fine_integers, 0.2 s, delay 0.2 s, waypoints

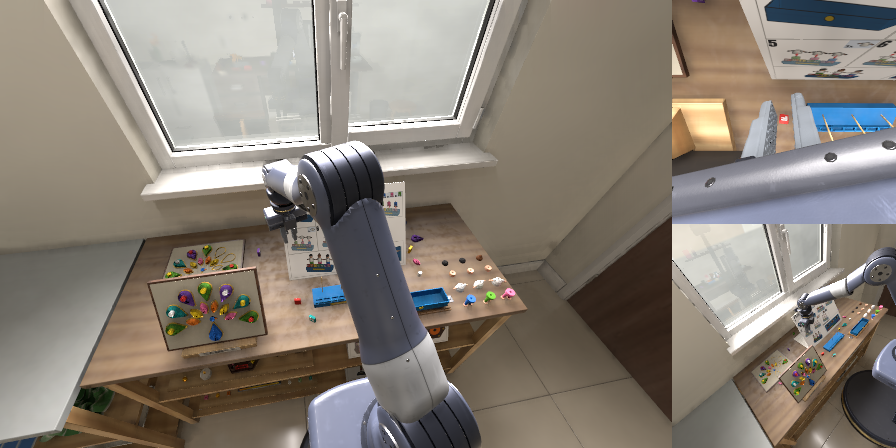R 576 183 187, -1 1 -100, 28 -96 -1, 18. Base. Camera 21 138 785, 69 -12 -71, -18 -98 0
57611,18301,18721,-31036,-4423,74,1773,0,0,0

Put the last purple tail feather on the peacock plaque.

57309,17745,18721,-31052,-4418,141,3973,48,-452,9
